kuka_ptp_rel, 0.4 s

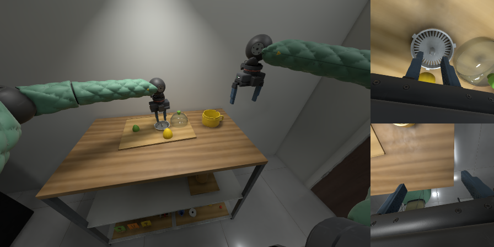R joints 133 73 -116 120 -72 98 -135, 601 -432 246, 0 0 -100, 0 -100 0, 110. L joints 98 21 -99 90 -83 84 -103, 816 -49 67, 0 0 -100, 17 -99 0, 36. Torso joints 461. Camera 147 -27 488, 79 -21 -57, -26 -97 0

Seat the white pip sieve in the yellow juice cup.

R: PTP_REL {A1 -0.10, A2 0.06, A3 -0.07, A4 0.08, A5 -0.13, A6 -0.13, A7 0.00}
L: PTP_REL {A1 -1.81, A2 -0.01, A3 -1.09, A4 -0.02, A5 -1.34, A6 -2.07, A7 0.03}
SET_torso({t1 1.8})
